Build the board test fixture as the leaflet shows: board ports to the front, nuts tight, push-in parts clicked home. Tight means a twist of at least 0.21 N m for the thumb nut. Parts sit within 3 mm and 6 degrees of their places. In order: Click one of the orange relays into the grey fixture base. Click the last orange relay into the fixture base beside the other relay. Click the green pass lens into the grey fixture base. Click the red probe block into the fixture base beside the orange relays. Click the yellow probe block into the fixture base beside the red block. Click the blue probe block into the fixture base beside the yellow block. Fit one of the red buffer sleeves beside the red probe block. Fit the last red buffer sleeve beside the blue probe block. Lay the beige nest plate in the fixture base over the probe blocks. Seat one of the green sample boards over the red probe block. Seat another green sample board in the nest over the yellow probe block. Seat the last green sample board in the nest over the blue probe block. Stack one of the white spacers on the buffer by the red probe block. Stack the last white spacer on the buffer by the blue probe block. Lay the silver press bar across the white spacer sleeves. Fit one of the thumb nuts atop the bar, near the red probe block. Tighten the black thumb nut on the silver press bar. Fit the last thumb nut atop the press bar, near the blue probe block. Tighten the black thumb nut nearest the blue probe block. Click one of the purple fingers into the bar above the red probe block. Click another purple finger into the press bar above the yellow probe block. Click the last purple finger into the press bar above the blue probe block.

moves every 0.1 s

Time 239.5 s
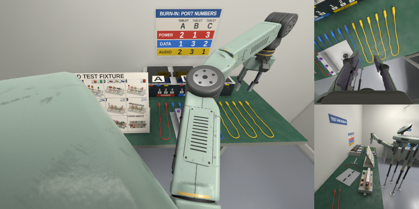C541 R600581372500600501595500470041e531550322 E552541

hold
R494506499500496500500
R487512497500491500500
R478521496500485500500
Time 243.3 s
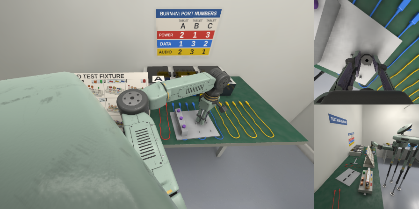C541 R561628364500600501579499562029e481569323 E552541

hold
hold
hold
hold
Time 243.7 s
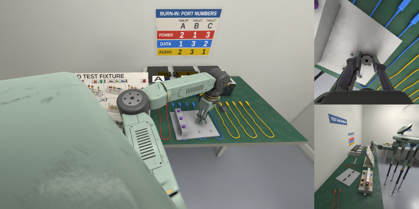C541 R561628364500600501579499562029e481569323 E552541

hold
hold
R500489499500499500500
R499479496500496500500
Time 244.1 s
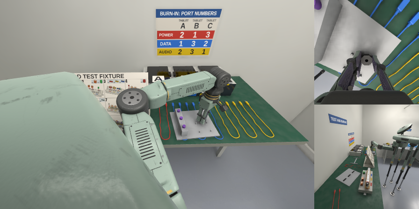C541 R561625364500600502578499563029e481569322 E552541

R495473487500487500500
R491473477499478500500
R487474469500470500500
R486478464500466500500
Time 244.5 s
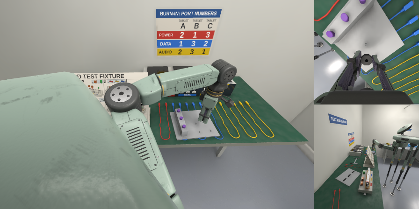C541 R557614353500600502552498585029e476561319 E552541

R485479461499463499500
R485480461499463499500
R485480461499462500500
R485479461499462500500
